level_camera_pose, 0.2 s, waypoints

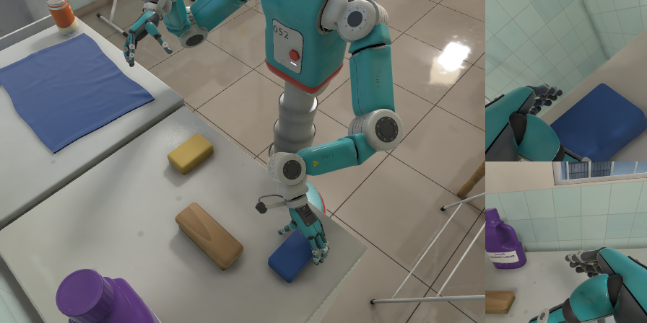R -195 466 606, 35 53 -77, -90 -4 -43, 63, tips 10 -8 81, 14 69 82, 3 70 83, -8 70 80, -19 69 68. L 95 684 288, -15 94 -29, -71 10 70, 63, tips 10 15 77, 14 -77 78, 3 -79 77, -8 -79 75, -18 -75 63. Camera 729, -2 81 59, 100 2 0
R451617401535553423410496457063t500500500i500500500m500500500r500500500l500500500 L524671322485594471429510570063t500500500i500500500m500500500r500500500l500500500

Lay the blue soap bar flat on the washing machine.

R451617401534553423410496457063 L523676321485594471430510570063t500498500i500502501m500503503r500503502l500502501
